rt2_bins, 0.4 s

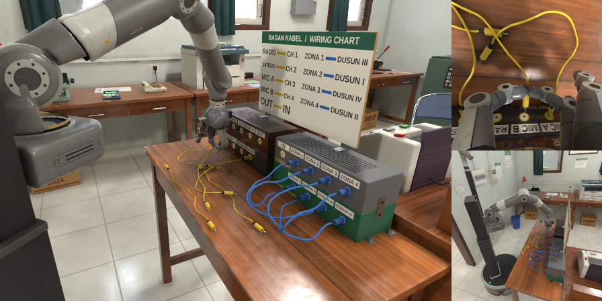R 693 -122 49, 8 9 -99, 60 79 12, 0, tips 0 -13 157, 30 99 175, 0 10 159, -30 95 176. Base. Camera -349 -600 494, 86 36 -37, 39 -92 0

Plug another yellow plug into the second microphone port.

0 142 121 117 128 129 121 255 128 128 128 128 128 128 128 128 128 128 128 128 128 128 128
